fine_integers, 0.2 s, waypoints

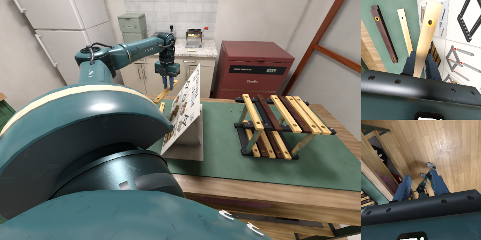R 388 -391 322, 0 1 -100, -73 -68 0, 46. L 373 646 197, 0 1 -100, 54 -84 -1, 23. Base. Head 57 43. Camera 74 70 568, 40 62 -68, 84 -54 0
38762,-39123,32158,-28782,12462,117,4554,37296,64597,19712,-30111,-8756,-19,2288,0,0,0,9992,7495

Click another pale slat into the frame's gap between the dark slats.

38777,-39126,32154,-28776,12461,119,4554,38889,62039,25362,-30791,-6281,82,0,-2,1,0,9974,7494
